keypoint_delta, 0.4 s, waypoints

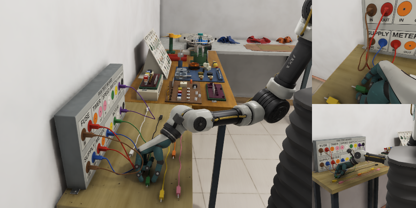R -24 522 599, -5 78 -63, -100 0 7, 11, tips 15 28 124, 15 66 126, 6 43 74, -10 40 66, -21 39 60. Base. Camera 532, 0 42 91, 100 0 0

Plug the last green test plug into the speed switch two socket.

R500501501490499500511499499t500506500i502490499m500500500r500500500l500500500 B500500500
